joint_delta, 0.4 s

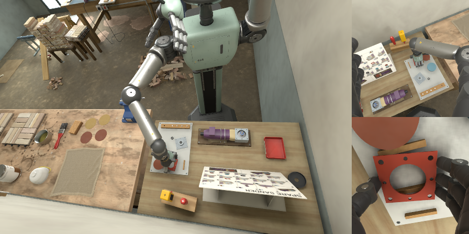R joints 92 37 -119 71 -65 11 -35, 608 -334 22, -2 0 -100, -94 34 1, 72, tips 0 -49 145, 23 41 147, 0 41 147, -23 41 147. L joints 163 -1 -82 80 -78 25 -120, 388 -188 707, 69 -38 -61, -58 -80 -15, 126, tips 0 76 145, 23 -74 147, 0 -74 147, -23 -74 147. Torso joints 794. Base. Camera 901 -93 1087, -50 -15 -85, 5 98 -21

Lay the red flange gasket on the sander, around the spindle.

R505503502506495500501486t500507501i500496500m500496500r500496500 B500500500
